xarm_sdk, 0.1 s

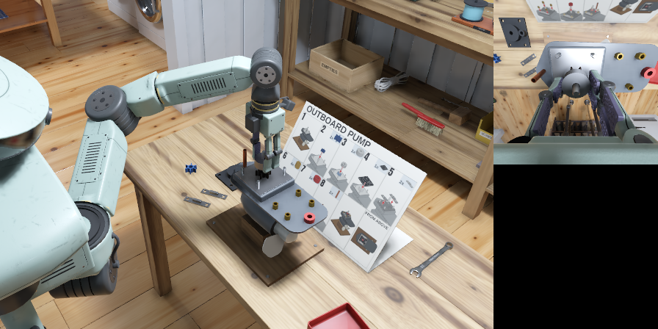R 716 64 277, 0 -1 -100, 0 -100 1, 45. Base. Camera 112 -639 1008, 48 61 -63, 79 -61 0
arm.set_servo_cartesian([716.1, 63.9, 277.4, 179.7, 0.0, -0.1])
arm.set_gripper_position(316)
base.move(0.0, 0.0, 0.0)

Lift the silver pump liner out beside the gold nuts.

arm.set_servo_cartesian([716.2, 63.9, 309.6, 179.7, 0.0, -0.1])
arm.set_gripper_position(247)
base.move(0.0, 0.2, 0.0)
